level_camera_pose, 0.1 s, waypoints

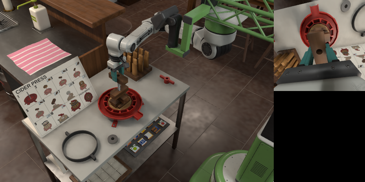R -104 914 1074, 0 100 0, -67 0 -74, 42. Base. Camera 1172, 0 69 72, 100 0 0
R474728518500600500433500426042 B500500500

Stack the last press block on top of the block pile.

R474732518500600500434500425032
